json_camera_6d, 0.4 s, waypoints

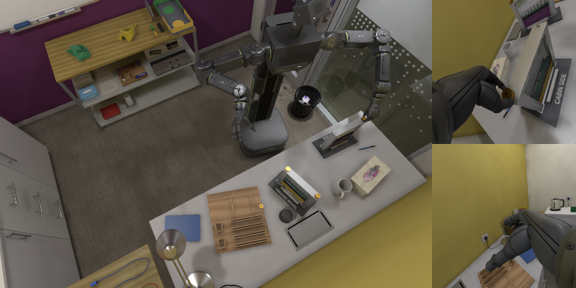R 140 -41 1121, 46 87 16, -72 47 -50, 81, tips 13 -10 103, 18 89 104, 3 90 105, -11 90 102, -24 88 86. L 897 -154 1501, 2 42 91, 15 -90 41, 9, tips 14 -24 104, 13 -55 105, 6 -36 56, -8 -33 51, -18 -33 45. Base. Camera 2291, -2 -43 -90
{"right": {"position": [0.140, -0.041, 1.121], "rotation": [0.514, -0.120, -0.849, -0.723, 0.471, -0.505], "gripper": 0.081, "thumb": [0.013, -0.010, 0.103], "index": [0.018, 0.089, 0.104], "middle": [0.003, 0.090, 0.105], "ring": [-0.011, 0.090, 0.102], "little": [-0.024, 0.088, 0.086]}, "left": {"position": [0.897, -0.154, 1.501], "rotation": [-0.989, -0.124, 0.083, 0.147, -0.900, 0.410], "gripper": 0.009, "thumb": [0.014, -0.024, 0.104], "index": [0.013, -0.055, 0.105], "middle": [0.006, -0.036, 0.056], "ring": [-0.008, -0.033, 0.051], "little": [-0.018, -0.033, 0.045]}, "base": [0.000, 0.000, 0.000]}

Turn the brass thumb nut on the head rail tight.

{"right": {"position": [0.140, -0.041, 1.121], "rotation": [0.514, -0.120, -0.849, -0.723, 0.471, -0.505], "gripper": 0.081, "thumb": [0.013, -0.010, 0.103], "index": [0.018, 0.089, 0.104], "middle": [0.003, 0.090, 0.105], "ring": [-0.011, 0.090, 0.102], "little": [-0.024, 0.088, 0.086]}, "left": {"position": [0.898, -0.153, 1.501], "rotation": [-0.605, -0.713, 0.353, 0.796, -0.555, 0.243], "gripper": 0.000, "thumb": [0.013, -0.030, 0.103], "index": [0.014, -0.048, 0.103], "middle": [0.006, -0.037, 0.054], "ring": [-0.008, -0.034, 0.049], "little": [-0.018, -0.034, 0.044]}, "base": [0.000, 0.000, 0.000]}
